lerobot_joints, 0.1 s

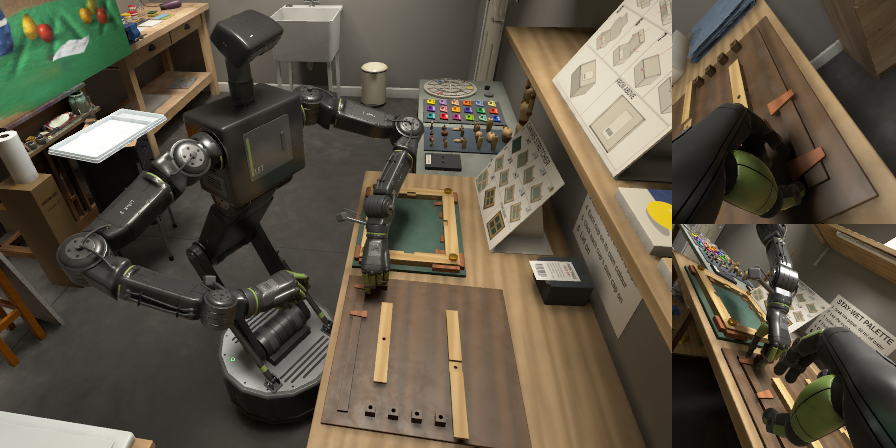R joints 41 77 -58 106 147 -52 -89, 384 -222 151, 8 50 -86, 14 85 51, 36, tips 15 22 124, 24 72 125, 6 72 125, -10 40 66, -22 39 59. L joints 74 34 -103 106 53 -39 27, 432 18 32, 1 0 -100, -52 86 0, 18, tips 15 -24 125, 15 -70 125, 6 -43 74, -10 -40 66, -22 -39 59. Torso joints 442. Base. Camera 933 -697 926, -52 60 -61, 77 64 -3
{"right_j1.pos": 40.6, "right_j2.pos": 76.6, "right_j3.pos": -58.1, "right_j4.pos": 105.5, "right_j5.pos": 146.9, "right_j6.pos": -51.6, "right_j7.pos": -89.0, "right_grip.pos": 37, "right_thumb_x.pos": 15.1, "right_thumb_y.pos": 21.6, "right_thumb_z.pos": 124.0, "right_index_x.pos": 23.7, "right_index_y.pos": 72.5, "right_index_z.pos": 125.1, "right_middle_x.pos": 6.0, "right_middle_y.pos": 72.2, "right_middle_z.pos": 125.2, "right_ring_x.pos": -10.0, "right_ring_y.pos": 40.2, "right_ring_z.pos": 65.7, "right_little_x.pos": -21.7, "right_little_y.pos": 38.9, "right_little_z.pos": 59.3, "left_j1.pos": 73.9, "left_j2.pos": 34.0, "left_j3.pos": -103.0, "left_j4.pos": 105.6, "left_j5.pos": 53.1, "left_j6.pos": -38.6, "left_j7.pos": 27.4, "left_grip.pos": 18, "left_thumb_x.pos": 15.1, "left_thumb_y.pos": -23.9, "left_thumb_z.pos": 124.9, "left_index_x.pos": 15.4, "left_index_y.pos": -69.8, "left_index_z.pos": 125.3, "left_middle_x.pos": 6.1, "left_middle_y.pos": -43.2, "left_middle_z.pos": 74.2, "left_ring_x.pos": -10.2, "left_ring_y.pos": -40.2, "left_ring_z.pos": 65.8, "left_little_x.pos": -21.7, "left_little_y.pos": -39.5, "left_little_z.pos": 59.4, "t1.pos": 442.4, "forward.pos": 0.0, "left.pos": 0.0, "turn_left.pos": 0.0}

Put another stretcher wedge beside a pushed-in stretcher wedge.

{"right_j1.pos": 40.6, "right_j2.pos": 76.6, "right_j3.pos": -58.1, "right_j4.pos": 105.5, "right_j5.pos": 146.9, "right_j6.pos": -51.6, "right_j7.pos": -89.0, "right_grip.pos": 37, "right_thumb_x.pos": 15.0, "right_thumb_y.pos": 21.7, "right_thumb_z.pos": 124.0, "right_index_x.pos": 23.7, "right_index_y.pos": 72.7, "right_index_z.pos": 125.1, "right_middle_x.pos": 6.0, "right_middle_y.pos": 72.9, "right_middle_z.pos": 125.2, "right_ring_x.pos": -10.0, "right_ring_y.pos": 40.3, "right_ring_z.pos": 65.8, "right_little_x.pos": -21.4, "right_little_y.pos": 38.9, "right_little_z.pos": 59.4, "left_j1.pos": 73.0, "left_j2.pos": 33.6, "left_j3.pos": -103.0, "left_j4.pos": 105.0, "left_j5.pos": 52.2, "left_j6.pos": -38.5, "left_j7.pos": 27.8, "left_grip.pos": 18, "left_thumb_x.pos": 15.0, "left_thumb_y.pos": -24.1, "left_thumb_z.pos": 124.9, "left_index_x.pos": 15.1, "left_index_y.pos": -69.7, "left_index_z.pos": 124.8, "left_middle_x.pos": 5.7, "left_middle_y.pos": -43.6, "left_middle_z.pos": 73.8, "left_ring_x.pos": -10.3, "left_ring_y.pos": -40.2, "left_ring_z.pos": 65.8, "left_little_x.pos": -20.9, "left_little_y.pos": -39.5, "left_little_z.pos": 59.0, "t1.pos": 442.4, "forward.pos": 0.1, "left.pos": 0.0, "turn_left.pos": 0.0}
